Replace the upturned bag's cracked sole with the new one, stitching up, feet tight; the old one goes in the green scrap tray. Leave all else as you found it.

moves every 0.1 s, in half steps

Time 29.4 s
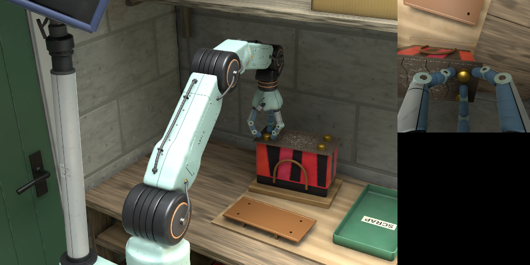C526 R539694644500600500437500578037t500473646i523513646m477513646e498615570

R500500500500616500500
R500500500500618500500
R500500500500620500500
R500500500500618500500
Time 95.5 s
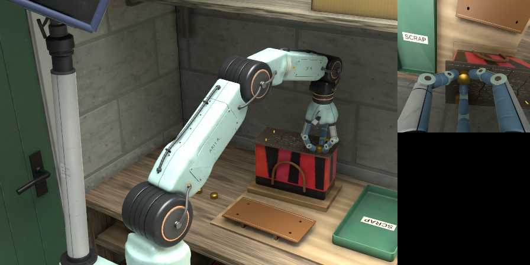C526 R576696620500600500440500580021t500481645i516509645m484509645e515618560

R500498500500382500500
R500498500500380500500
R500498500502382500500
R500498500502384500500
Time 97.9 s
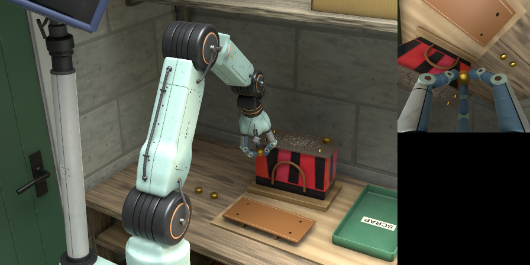C526 R530698622516596523415502552021t500481645i517509645m485509645e484591545

R407576505497574526500
R409578505497574524500
R411576505495574522500
R409576505494574519500
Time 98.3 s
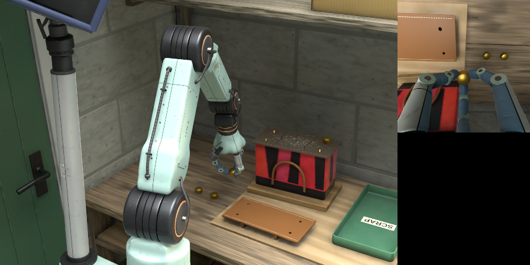C526 R510715623510599514455492589021t500481645i517509645m485509645e482596555

R409574505492574517500
R415572504492570515500
R431568504493558511500
R449562504493542509500
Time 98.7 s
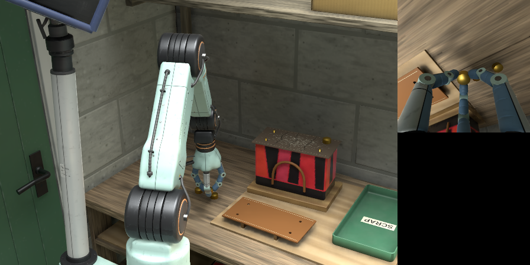C526 R489733624503600504512496599021t500481645i517509645m485509645e478604566

R473548503495522505500
R492538501498508504500
R500530500498502502500t500508497i490495496m509495496
R500526498t500506498i493496497m507496497
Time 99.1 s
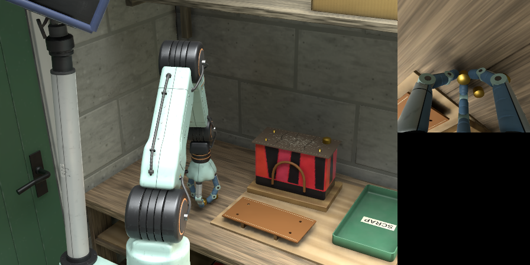C526 R486742624500600500522500598021t500481645i517509645m485509645e478610573

R500514500
R500504500
Rm508495496
Rt500507497i491495496m509494495
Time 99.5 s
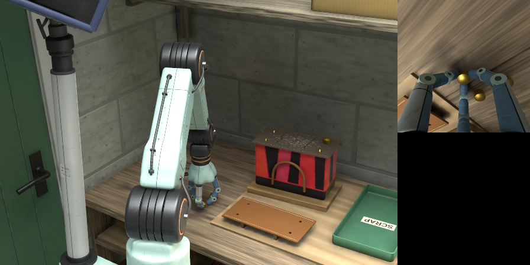C526 R486744624500600500522500598021t500481646i517509645m484509645e478611574

Rt500506497i492496496m508495496
Rt500502499i497499499m503499499
R500498500t500499500i501501500m499501500
Rt500497500i503502500m497502500
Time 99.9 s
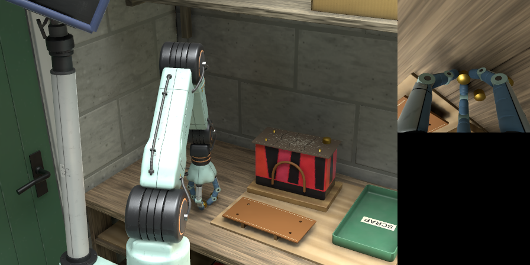C526 R486744624500600500522500598024t500480646i518510646m483510646e478610574

R502494500t500495500i504502500m496502500
R502480500502506500500
R504460500506514499500m496502500
R518436500510532497500t500498501i502501501m496502501
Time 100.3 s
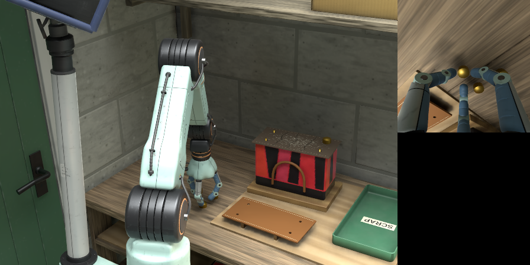C526 R487737624501600504530496595032t500475646i521512645m480512646e478607571

R538418501512550497500t500498501i502502501
R558410503514566498500
R574408505516576498500
R582408506518580500500t500499500
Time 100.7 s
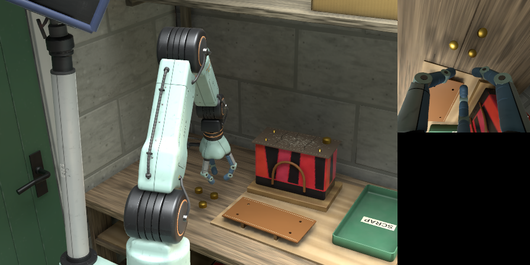C526 R498720625505599512567487573036t500474647i523513646m477513646e479597557

R582408506520580502500
R582408506522580505500
R582408508523580507500
R586414508521580511500
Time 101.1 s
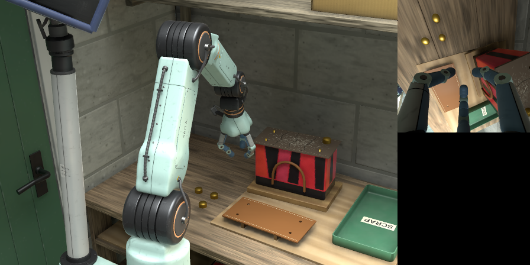C526 R518697627513596524598484511037t500473646i523513646m477513646e481591546

R592422507520580515500
R603440510516582516500
R613456512510584519500
R621478513505584523500
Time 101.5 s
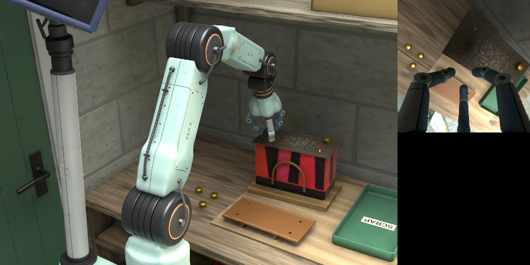C526 R541685629515596525587499451037t500473646i523513646m477513646e487592545

R623494513501580522500
R625502513497580522500
R623506513496578520500
R617506512494574517500
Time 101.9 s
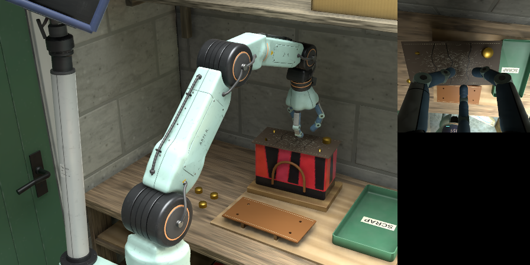C526 R565686631511598516550509414037t500473646i523513646m477513646e503606556

R605504513494566513500
R579502510495550507500
R552502506498534504500
R524498505500516500500
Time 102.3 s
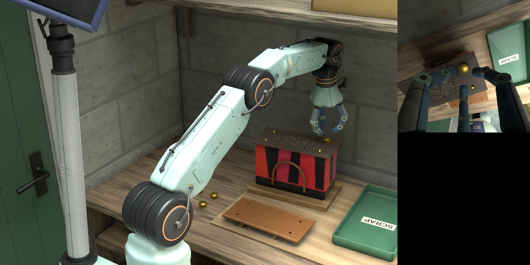C526 R583687632508599508511508401037t500473646i523513646m477513646e517625564

hold
hold
R500500500500500500500
hold
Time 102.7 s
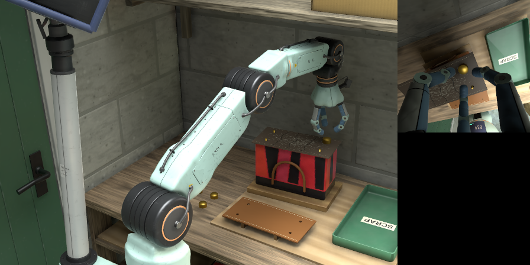C526 R583686633508599508510508401037t500473646i523513646m477513646e518627565

hold
R500514504496498503500
R501526508493496507500
R503538508493496507500
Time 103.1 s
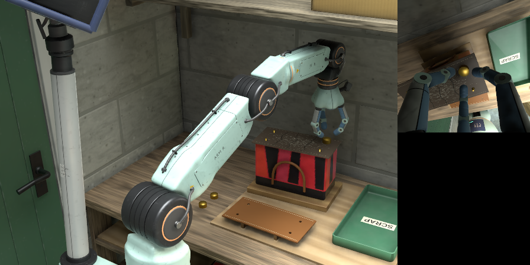C526 R583690634505600505512505401037t500473646i523513646m477513646e520632567

R503536504493496505500
R500532500
R500526500
R500512500
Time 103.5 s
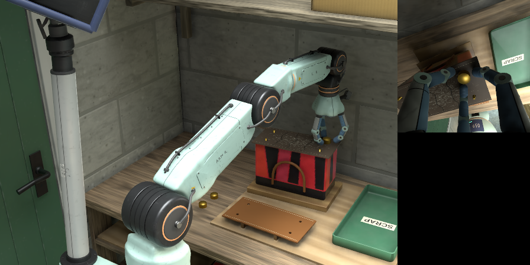C526 R584696634503600503513503401037t500473646i523513646m477513646e522639569

R500506500
Rm499501500
hold
Rm498501501
hold
Rt500511500i491494500m509495501
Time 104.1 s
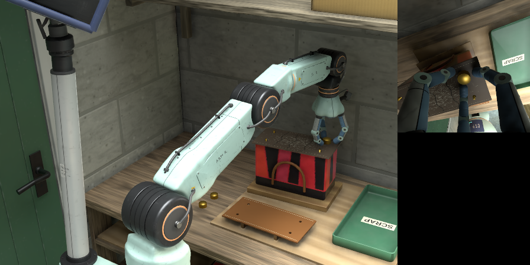C526 R584697634503600503513503401037t500473646i523513646m477513646e522638569

Rt500504499i496497499m504498499
Rt500509497i489493495m511493495
R500500500500498500500t500514493i482490490m518490490
Rt500511496i486492494m513493494
